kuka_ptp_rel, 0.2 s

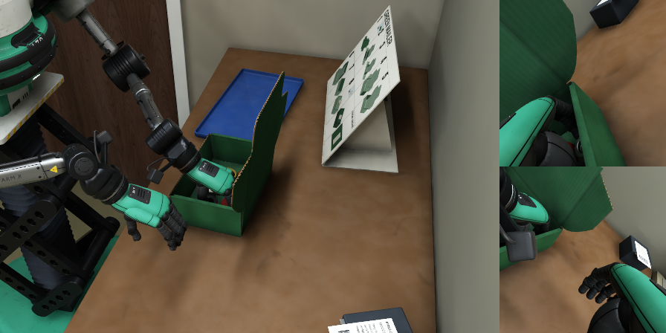R joints 37 77 -49 122 52 -51 36, 454 -267 899, -1 0 -100, 97 24 -1, 56, tips 15 12 125, 21 82 125, 4 82 125, -12 83 121, -27 85 110. L joints 39 1 -58 77 -7 -68 57, 536 -89 801, 13 -1 -99, -99 7 -13, 32, tips 13 -23 124, 23 -69 125, 6 -69 125, -10 -43 56, -22 -41 51. Torso joints 288. Base. Camera 788 -924 1656, -17 75 -64, 98 22 0

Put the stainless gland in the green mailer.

R: GRIP(55.7)
L: PTP_REL {A1 -0.08, A2 0.04, A3 -0.01, A4 -0.14, A5 -0.06, A6 0.20, A7 0.05}
L: GRIP(32.9)
L: SET_thumb({thumb_x -1.3, thumb_y 9.1, thumb_z 1.1})
L: SET_index({index_x 0.4, index_y -5.5, index_z 0.7})
L: SET_middle({middle_x 0.0, middle_y -5.2, middle_z 0.8})
